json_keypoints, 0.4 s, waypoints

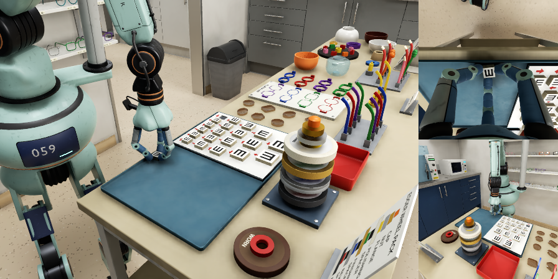R 261 217 21, 0 -1 -100, 20 98 -1, 20, tips 0 -19 146, 16 11 146, -13 7 145. Base. Camera 905 -59 485, -70 48 -52, 57 82 -2
{"arm": {"points": [261.4, 217.7, 140.6, 256.8, 197.7, 20.7, 264.8, 236.4, 20.5], "thumb": [0.0, -19.2, 145.9], "index": [16.2, 11.0, 145.9], "middle": [-12.7, 6.9, 144.5]}, "base": [0.0, 0.0, 0.000]}

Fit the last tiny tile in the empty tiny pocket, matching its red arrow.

{"arm": {"points": [261.3, 217.7, 146.6, 258.5, 205.9, 26.7, 263.1, 228.1, 26.5], "thumb": [0.0, -12.0, 143.1], "index": [7.7, 3.5, 140.9], "middle": [-6.3, 4.7, 142.1]}, "base": [-0.1, -0.2, 0.000]}
